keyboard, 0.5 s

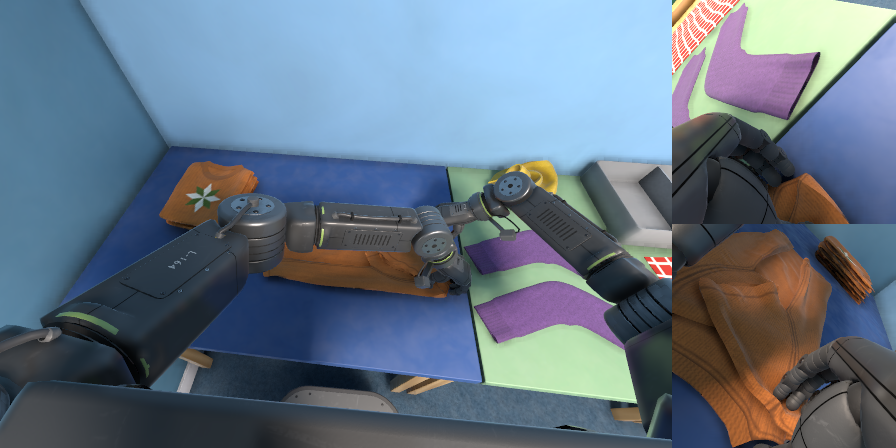R 255 586 381, -8 100 1, -99 -8 14, 36, tips 13 15 104, 18 64 106, 3 64 105, -11 65 102, -23 66 92. L 237 586 245, -9 100 2, -98 -9 19, 37, tips 13 -14 104, 18 -63 105, 3 -64 105, -10 -64 102, -23 -66 92. Base. Head 5 54. Camera 1380, 0 81 58, 100 0 0

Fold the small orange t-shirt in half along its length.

R> a5 r1 w1 x14 thumb 0 5 0 index 0 -9 0 middle 0 -8 0 ring 0 -8 0 little 0 -9 0 L> a5 w1 x15 thumb 0 -6 0 index 0 6 0 middle 0 8 0 ring 0 8 0 little 0 9 0
